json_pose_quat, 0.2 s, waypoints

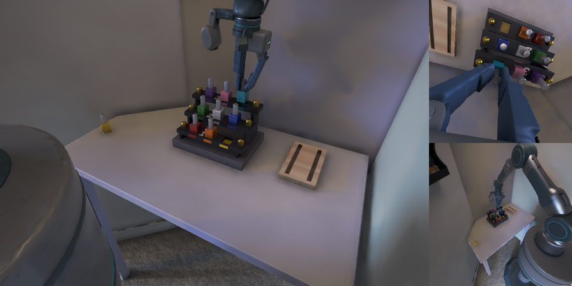R 642 -138 188, 0 4 -100, 7 100 4, 14. Camera 7 -354 475, 73 35 -59, 42 -91 -1
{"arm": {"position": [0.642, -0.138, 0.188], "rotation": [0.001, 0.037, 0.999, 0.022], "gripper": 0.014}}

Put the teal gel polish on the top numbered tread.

{"arm": {"position": [0.641, -0.138, 0.181], "rotation": [0.000, 0.038, 0.999, 0.022], "gripper": 0.009}}
